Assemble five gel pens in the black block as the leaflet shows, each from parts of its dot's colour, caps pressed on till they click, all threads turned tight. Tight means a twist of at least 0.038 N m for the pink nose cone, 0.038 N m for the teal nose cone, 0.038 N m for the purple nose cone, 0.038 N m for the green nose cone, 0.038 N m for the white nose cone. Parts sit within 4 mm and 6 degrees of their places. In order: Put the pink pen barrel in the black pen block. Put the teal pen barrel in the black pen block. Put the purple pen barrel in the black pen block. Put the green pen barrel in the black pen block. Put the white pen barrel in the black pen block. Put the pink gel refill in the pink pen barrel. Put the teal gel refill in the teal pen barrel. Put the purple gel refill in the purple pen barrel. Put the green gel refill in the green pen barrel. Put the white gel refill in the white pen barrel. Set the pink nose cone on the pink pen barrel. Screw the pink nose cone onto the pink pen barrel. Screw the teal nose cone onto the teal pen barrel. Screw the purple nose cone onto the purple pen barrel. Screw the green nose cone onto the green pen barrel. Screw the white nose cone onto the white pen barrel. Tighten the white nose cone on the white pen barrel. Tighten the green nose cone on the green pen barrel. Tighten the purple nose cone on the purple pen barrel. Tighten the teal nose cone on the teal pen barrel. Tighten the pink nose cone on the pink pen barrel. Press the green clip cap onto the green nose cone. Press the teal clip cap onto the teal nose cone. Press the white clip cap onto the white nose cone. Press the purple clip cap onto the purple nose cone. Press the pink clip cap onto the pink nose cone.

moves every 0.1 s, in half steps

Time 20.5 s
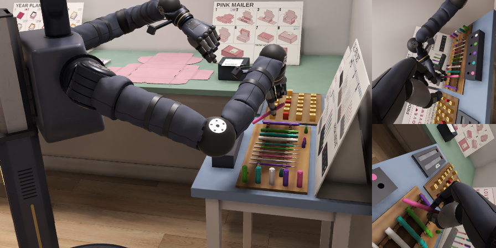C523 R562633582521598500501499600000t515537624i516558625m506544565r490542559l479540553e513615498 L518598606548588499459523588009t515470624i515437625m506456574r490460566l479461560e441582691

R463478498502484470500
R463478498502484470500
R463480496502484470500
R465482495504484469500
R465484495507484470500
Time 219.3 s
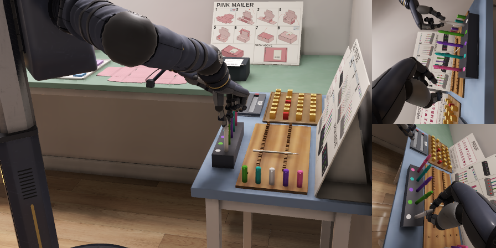C523 R524622538500600501562499578000t516535624i516556625m507545563r490543556l478541551e475545452 L519622602577564498471537588009t515470624i515437625m506456574r490460566l479461560e427589687

Rt500498500i500502500
Rt500497500i499503500
Rt500495500i499506500m500500501r500500501l500500501
Rt500495500i499506500m500498504r500499502l500500503
R500500500t500498500m500497505r500498506l500499503
Rm500500505r500499504l501498505
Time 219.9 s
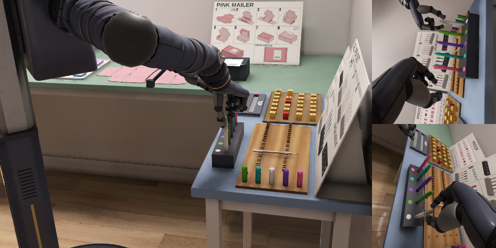C523 R524622538500600501562499578009t515529624i515563626m507543566r490542559l478541553e475545452 L519622602577564498471537588009t515470624i515437625m506456574r490460566l479461560e427589687

Rm500500504l500499503
R500496500r500500502l500500503
R500484500m500500502l500500502
R500468500t499500500m500500502r500500502
R498458501m500500502r500500502l500500501
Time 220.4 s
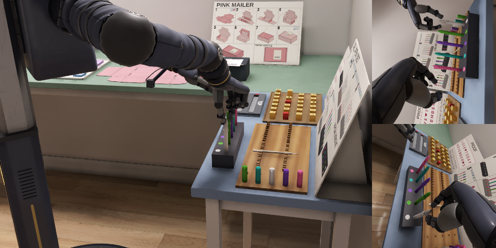C523 R524618538500600501562499578009t515530624i515564626m507543571r490541563l478540558e474545451 L519622602577564498471537588009t515470624i515437625m506456574r490460566l479461560e427589687

R498458501m499500502r500500502l500500501
R500466500498500501500m499500502
R500478500r500499501
R500490500m500501502r500499501l501499501
hold
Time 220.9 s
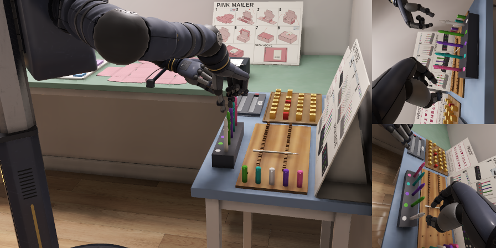C523 R524611538500600500562500578009t515530624i515564626m506543573r490540565l478540559e472544450 L519622602577564498471537588009t515470624i515437625m506456574r490460566l479461560e427589687

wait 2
Rt500498501i500503501m500500502
Rt500488502i501515502m499502515
Rt500473502i503527502m498519539
R500500500t500464499i507533499m499542547
Rt500470497i504525497m500553534
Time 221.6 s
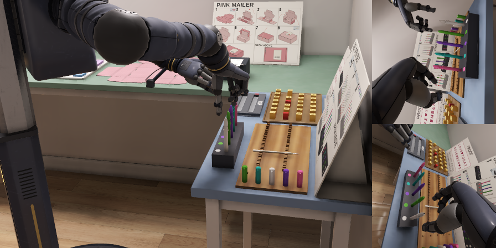C523 R524611538500600500562500578041t515512627i517585628m505551603r490540566l479539560e472544450 L519622602577564498471537588009t515470624i515437625m506456574r490460566l479461560e427589687

Ri506515496m502545512
Rm502526501
hold
Rt500499500
Rm500501500
hold
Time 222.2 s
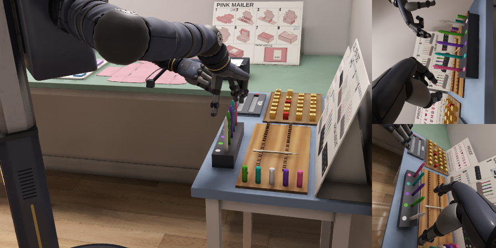C523 R524611538500600500562500578096t515488623i524606624m507606625r490540566l479539560e472544450 L519622602577564498471537588009t515470624i515437625m506456574r490460566l479461560e427589687

R500500500500496500500t500504501i500492501m500496500 L497500499
R500500500500474500500t500513502i500483502m500488500 L491496493506508494500
R500500500500450500500t500514501i500485501m500488500 L483494482510514486500
R501500502502438499500t501512500i500487500m500488500 L486500458511516483500
R501500502502436499500i500489500m500488500 L490514434513518483500
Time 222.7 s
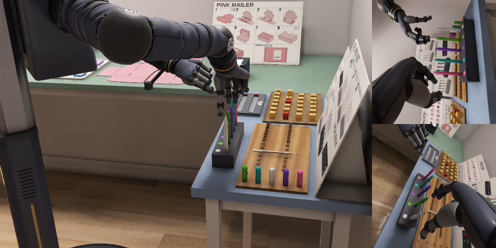C523 R524611538500600500535500594074t515501626i524589625m506594625r490540566l479539560e474544451 L516622597581558495481534592009t515470624i515437625m506456574r490460566l479461560e427590686

R502502499499436498500i500488500m500488500 L493522413513518483500
R502502499499436498500t500502498i500488500m500488500 L497524406511518483500
R500502500500436500500t499510500i500488500m500488500 L499526405512518485500
R500502500500436500500t499513500i500488500m500488500 L499528405512518485500
R500502500500436500500t500512500i500494500m500488500 L499528405511518483500
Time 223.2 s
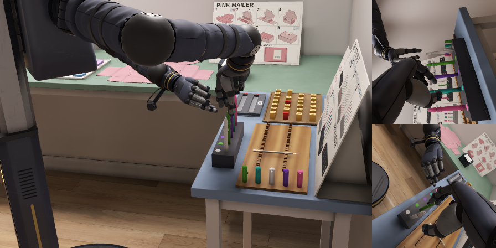C523 R524611538500600500475500597044t515512625i524570626m506574625r490540566l479539560e484547457 L516628571588546487502524597009t515470624i515437625m506456574r490460566l479461560e436599670

R501502502500436500500t500511500i500494500m500495500 L501528406511518483500
R501502502500436500500t500511500i500497500m500494500 L502528408511516483500
R500502500500436500500t500511500e546504535 L503526410513518483500
R498500501498436501500t500503499i499497499m500495499 L501524423513518483500
R500500500497438499500t500502500i499500500m500498500 L504520439511518483500
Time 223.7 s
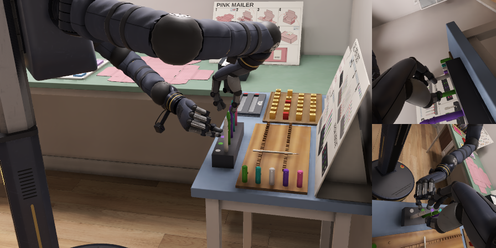C523 R524612538500600501423499564021t515528624i524564625m506565625r490540566l479539560e496549466 L517635546591533477521510597009t515470624i515437625m506456574r490460566l479461560e442605650

R499504503499438498500t500503499i500499499m500498499 L505516460512518485500
R499502503500438500500t501509498i500497499m500497499r500500498l500501498 L507510477512516485500
R501502502498436501500t500501500i501500500m499500500r499500500l500501500 L506504492507510491500
R501502502498436501500t500503500i500498500m500498500r500500499l500500499 L502500499
R500502500499438498500t499497501i500503501m500502501r500500501l500499501e527500535
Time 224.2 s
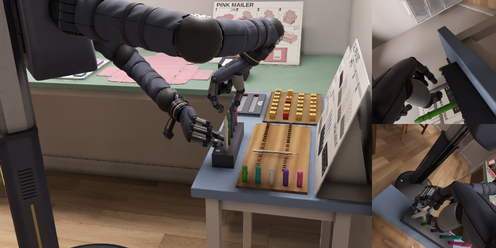C523 R524612538500600501400500509016t515531624i524562625m506563625r490540565l479540559e506552477 L519637540591526469533499595009t515470624i515437625m506456574r490460566l479461560e446603645

R500500500499438498500
R498500501500438500500r500500501
R499502503500438500500
R500502500497436499500e519494530
R500502500497436499500e517476526
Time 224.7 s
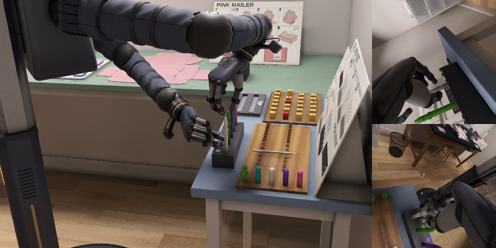C523 R524613538500600501413500450019t515530624i524564625m506564625r490540566l479539560e511552485 L519637540591526469533500595009t515470624i515437625m506456574r490460566l479461560e446603645

R499500503500438500500e517462526
R499500503500438500500e517460524
R498500501500438500500e512460521 Le500500500
R498500501500442500500e508466516
R499500498500464500500
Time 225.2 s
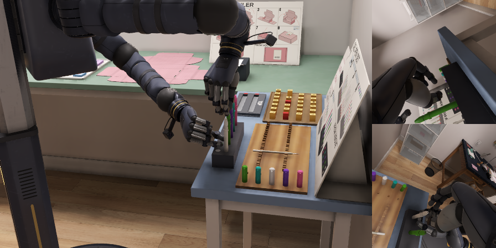C523 R524613539500600501456501410019t515530624i524564625m506564625r490540566l479539560e514542491 L519637540591526469532500595009t515470624i515437625m506456574r490460566l479461560e446603645

R500500500
hold
hold
R498504501 L502500499
R496510499 L504500499
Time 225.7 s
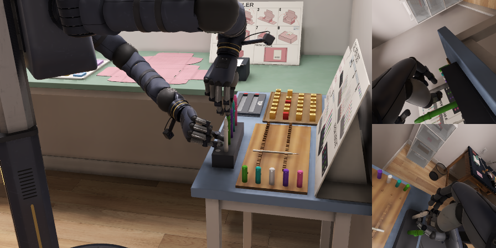C523 R524613539500600501460501408019t515530624i524564625m506564625r490540566l479539560e515541491 L519637540591526469532500595009t515470624i515437625m506456574r490460566l479461560e445603644

R496516499 L504500499
R499520498497500499500 L506500498
R500522500 L508502497
R501522502 L506502500
R500518500 L504502501
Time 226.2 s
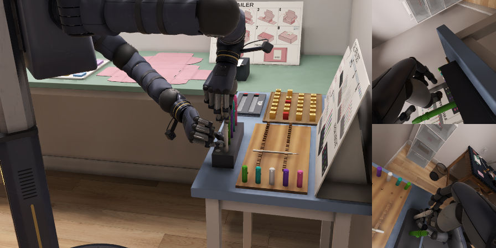C523 R523619538500600499460500408019t515530624i524564625m506564625r490540566l479539560e515544493 L520638539591526469533500595009t515470624i515437625m506456574r490460566l479461560e446603643

R500514500 L504500499499500498500
R498510501 L503500497
R498506501
hold
hold
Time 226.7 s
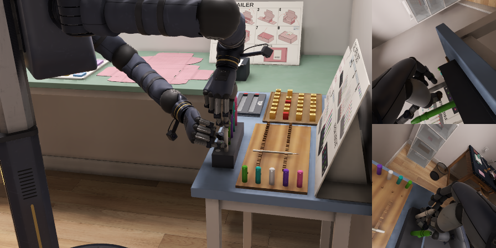C523 R523621538500600500460500408019t515530624i524564625m506564625r490540566l479539560e515545493 L521638539591525469533500595009t515470624i515437625m506456574r490460566l479461560e445604642

Lt500495500i500503500
Lt500494500
Lt500494500i500504500
Lt500495500i500504500
Li500504500
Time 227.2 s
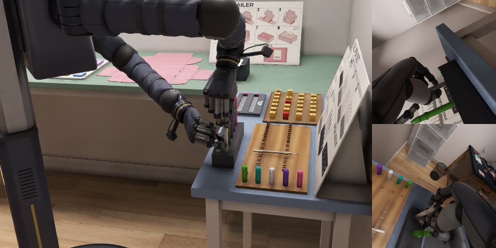C523 R523621538500600500460500408019t515530624i524564625m506564625r490540566l479539560e515545493 L521638539591526469533500595001t515464625i516441625m506456574r490460566l479461560e445604642

L500500500t500496499i500503499
Lt502488495i502511496m500500498r500500498l500500498
Lt502480492i503518493m500500497r500500497l501500497
L500500500t502479491i503519492
Lm500500497r500500497l501499497
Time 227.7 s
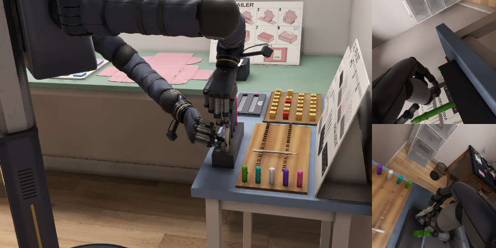C523 R523621538500600500460500408019t515530624i524564625m506564625r490540566l479539560e515545493 L521638539591526469533500595000t515461624i516443625m506456572r490460563l479461557e445604642

Lt503479492i504519492m500500497r500500497
Li504520491m500500497l500500498
Lm500500497r500500497l500500498
Lm500500497l500500498
Lt502485494i501514494m500500498
Lt501495498i501505498m500500501r500500501l500500501
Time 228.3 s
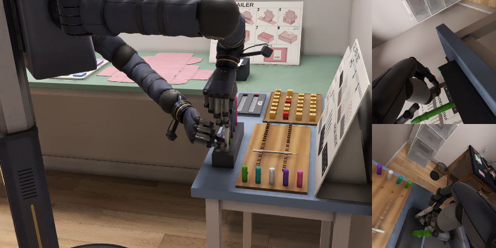C523 R523621538500600500460500408019t515530624i524564625m506564625r490540566l479539560e515545493 L521638539591526469533500595000t515461624i518444625m506456567r490460559l479460553e445604642

Lt500501500i501499500m500500502
Lt501502500i501498500
Lt501503500i501497500
Lt501503500i501496500
Lt500506500i499495500m500501503r500500502l500500502
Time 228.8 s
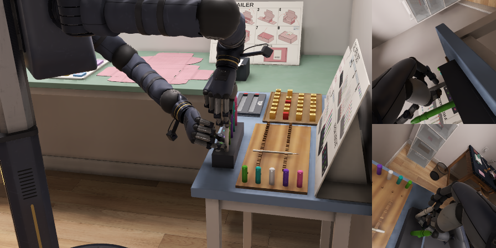C523 R523621538500600500460500408019t515530624i524564625m506564625r490540566l479539560e515545493 L521638539591526469532500595003t516465624i519439625m506456569r490460560l478460555e445604642

Li497497500m500501504
Lm500500504r500500502
Li497499500m500500503r500500502l500500502
Lr500500502
Lr500500502
Lr500500502l501500501
hold
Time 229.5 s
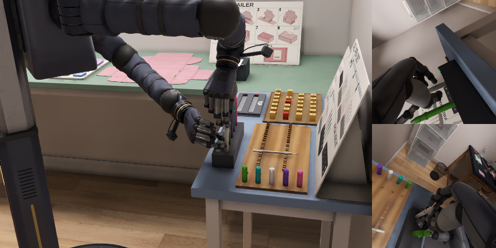C523 R523621538500600500460500408019t515530624i524564625m506564625r490540566l479539560e515545493 L521638539591526469533500595008t515470624i515436625m506457574r490460565l479460559e445604642

hold
L494498502l500501501
L489496504
L487496506
L489498506
L492498503
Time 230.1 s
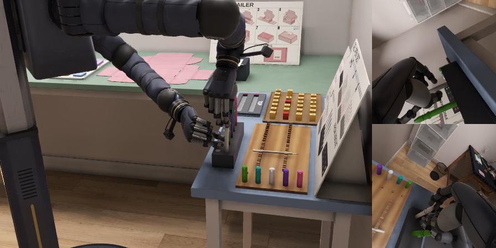C523 R523621538500600500460500408019t515530624i524564625m506564625r490540566l479539560e515545493 L519637540591526469532500595008t515470624i515436625m506457574r490460566l479461559e445604644

hold
hold
hold
L504500499
L506502498
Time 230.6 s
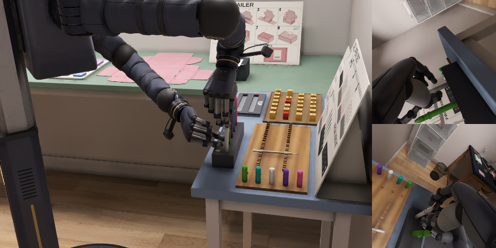C523 R523621538500600500460500408019t515530624i524564625m506564625r490540566l479539560e515545493 L519637540591526469532500595008t515470624i515436625m506457574r490460566l479461559e445604644

L508502497
L509502495
L509502495
L508502497499500503500
L506502498
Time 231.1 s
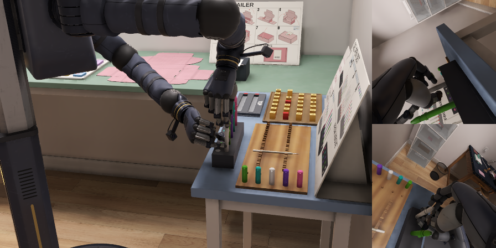C523 R523621538500600500460500408019t515530624i524564625m506564625r490540566l479539560e515545493 L521638539591526468533501595008t515470624i515436625m506457574r490460566l479461559e445604642

hold
hold
L500500500t500497500i500502500
Lt500496500i500503500
hold
Lt499497500i500503500
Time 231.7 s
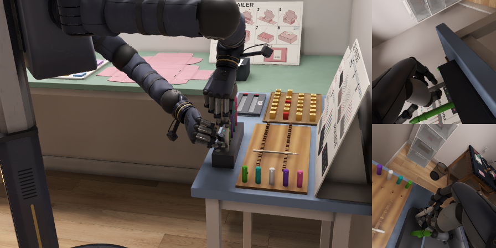C523 R523621538500600500460500408019t515530624i524564625m506564625r490540566l479539560e515545493 L522638539591526469533500595003t516466624i515439625m506457574r490460566l479461559e446604642

Lt499497500i500503500
Li500503500
Lt500497500i500504500
Li500502499
Lt501489496i501510496m500500498r500499498l500499498
Lt502481493i503517493m500500497r500500497l501500497
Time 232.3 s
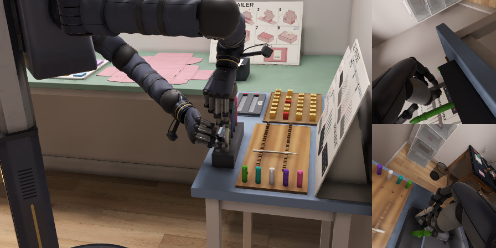C523 R523621538500600500460500408019t515530624i524564625m506564625r490540566l479539560e515545493 L522638539591526468533501595000t515464624i516442625m506456574r490460565l479461559e446604642

Lt503479491i504519492l501499497
L498500501t502479491m500500497r500500497l501499497
L499500503i502518492m500500497r500500497
Lt502481492i499518492m500500497l500500498
L501500502t502482493m500500497r500500497l500500498
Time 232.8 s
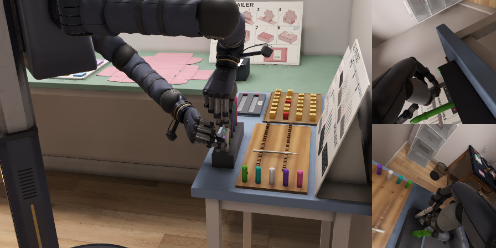C523 R523621538500600500460500408019t515530624i524564625m506564625r490540566l479539560e515545493 L521638539591526468533501595000t514461623i516444624m507456569r491460561l479460555e445604642

L501498502
Lm500500497r499499497l500499498
L500500500
Lt504482492m500500497l500499498
Lt504483493i503516493m500499498r500499499
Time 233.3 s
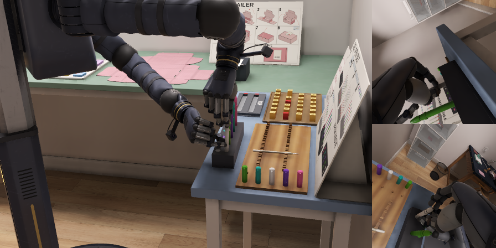C523 R523621538500600500460500408019t515530624i524564625m506564625r490540566l479539560e515545493 L521638539591526468533501595000t514461623i516444624m507456565r490460557l479459552e445604642

Lt503486495i502514495m500499498l500499499
L499500503t503488496i502512496r500498499
L497500503t503489496i502511496
Lt502492497i501508497
L498500501t501497499i500503499r500501500
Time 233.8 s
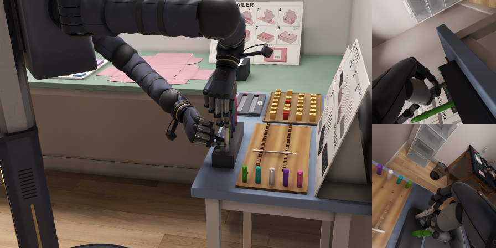C523 R523621538500600500460500408019t515530624i524564625m506564625r490540566l479539560e515545493 L521638539591526469532500595000t515461623i517444625m507455563r490458556l478458551e445604643

Lt499500500i499499500
Lt500502500i500498500
Lt500503500i500497500
Lt500503500i499497500
Lt500504500i499497500m500500501r500500501l500501501
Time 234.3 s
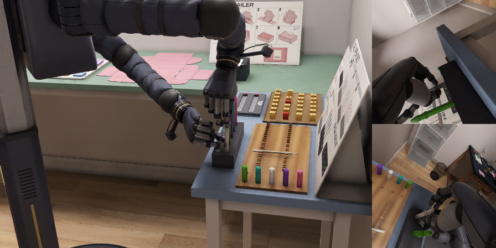C523 R523621538500600500460500408019t515530624i524564625m506564625r490540566l479539560e515545493 L521638539591526469533500595002t515465624i516440625m507455563r490459556l478458551e445604643

Lt500504500i499497500m500501505r500502503
Lm500501504r500501506l500502503
Lt501503501m500501507r500501504l501502506
Li500499501r500500503l500501504
Li500499500m499499504r500499504l501500502
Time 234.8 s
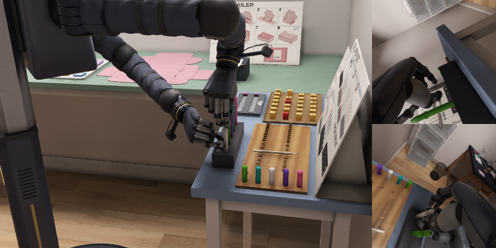C523 R523621538500600500460500408019t515530624i524564625m506564625r490540566l479539560e515545493 L521638539591526469533501595008t515470624i515437625m507457570r490460562l478461556e445604643

Lm499500502l500500502
Lm500500502
Lm500500502r500500502
Lm500500502l501500501
Ll501500501
L494498502
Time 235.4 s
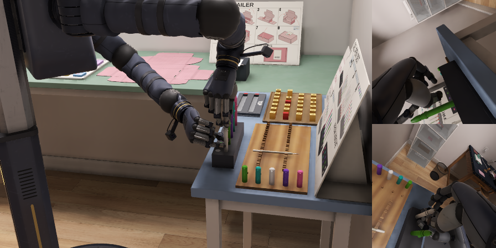C523 R523621538500600500460500408019t515530624i524564625m506564625r490540566l479539560e515545493 L520638539591526469533501595009t515470625i515436625m506457574r490460566l479461559e445604643

L489496504
L487496505
L489496504
L492498503
hold
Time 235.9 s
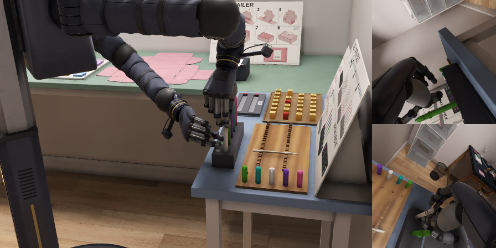C523 R523621538500600500460500408019t515530624i524564625m506564625r490540566l479539560e515545493 L518637540591526469532500595009t515470625i515436625m506457574r490460566l479461559e444604645

hold
hold
L504500499
L508500497
L509500497
L511500496
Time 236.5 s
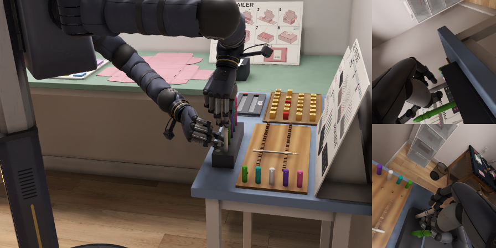C523 R523621538500600500460500408019t515530624i524564625m506564625r490540566l479539560e515545493 L519638540591526469533500595009t515470625i515436625m506457574r490460566l479461559e445604644

L509500495501502497500
L509502495
L506502498
L504502499
hold
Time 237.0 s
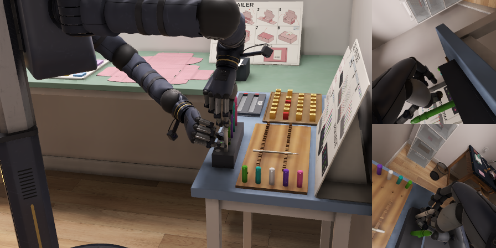C523 R523621538500600500460500408019t515530624i524564625m506564625r490540566l479539560e515545493 L521638539591526468533500594009t515470625i515436625m506457574r490460566l479461559e446603642

Lt500495500i500504500
hold
Lt499495500i500504500
Lt499495500i500504500
Li501504500
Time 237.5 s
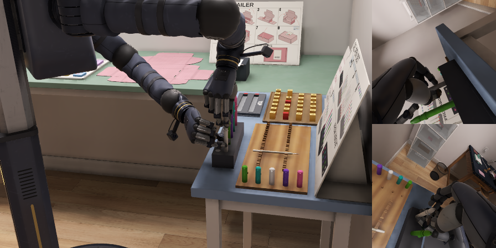C523 R523621538500600500460500408019t515530624i524564625m506564625r490540566l479539560e515545493 L521638539591526468533500594001t515465625i516440625m506457574r490460566l479461559e446603642

Lt500499500i500501500
Lt501491497i501508497m500500499r500500499l500500499
Lt502483493i502516493m500500497r500500497l500500497
Lt502481492i503518492
Lt502480492i503519492m500500497r500500497
